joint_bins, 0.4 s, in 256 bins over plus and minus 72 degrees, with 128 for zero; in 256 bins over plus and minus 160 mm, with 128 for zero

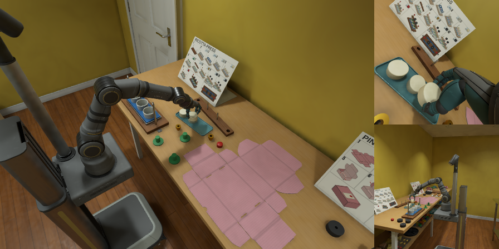R joints 11 22 4 98 16 24 -26, 577 -33 975, 0 0 -100, 100 10 0, 45, tips 13 9 105, 20 66 105, 5 67 105. Torso joints 539. Base. Camera 42 -739 1780, 41 58 -71, 82 -58 0

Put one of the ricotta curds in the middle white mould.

117 109 134 146 124 129 134 93 129 130 128 127 127 128 128 127 128 128 128 128 128
